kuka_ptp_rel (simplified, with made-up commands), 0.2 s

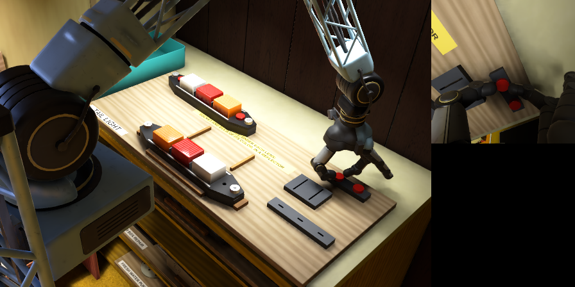R joints 9 54 -14 98 21 29 2, 721 -229 41, 3 -2 -100, 79 -61 4, 20, tips 0 -24 157, 30 121 160, 0 20 160, -30 121 160. Torso joints 638. Base. Camera -221 -559 827, 63 50 -60, 64 -76 4

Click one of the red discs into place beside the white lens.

PTP_REL {A1 -0.02, A2 -0.08, A3 -0.03, A4 0.03, A5 -0.02, A6 0.06, A7 0.01}
GRIP(5.2)
SET_thumb({thumb_x 0.0, thumb_y 1.0, thumb_z -0.1})
SET_index({index_x 0.0, index_y -4.7, index_z 3.4})
SET_middle({middle_x 0.0, middle_y -1.2, middle_z -0.1})
SET_ring({ring_x 0.0, ring_y -4.7, ring_z 3.3})
